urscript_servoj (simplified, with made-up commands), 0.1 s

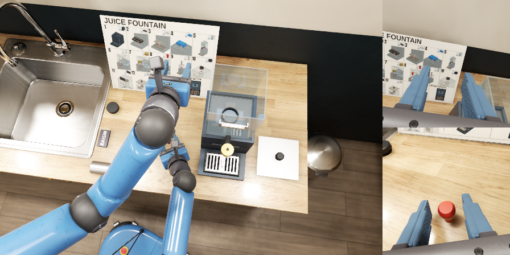R joints -20 21 64 42 -40 128, 648 90 33, 54 64 -55, 77 -64 1, 46. L joints -23 45 92 -37 -84 -152, 749 74 415, 83 29 -47, 33 -94 1, 47. Torso joints 792. Base. Camera 463 -135 992, 27 17 -95, 47 -88 -2
right: servoj([-0.3455, 0.3614, 1.1223, 0.7251, -0.6963, 2.2271])
right: rq_move(130)
left: servoj([-0.4046, 0.7793, 1.6127, -0.6381, -1.4689, -2.6573])
left: rq_move(127)
set_torso([0.792])
set_base([0.000, 0.000, 0.0000])

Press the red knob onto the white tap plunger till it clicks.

right: servoj([-0.3457, 0.3646, 1.1083, 0.7332, -0.6872, 2.2164])
left: servoj([-0.4047, 0.7804, 1.6111, -0.6380, -1.4685, -2.6567])
set_base([0.000, 0.000, 0.0004])
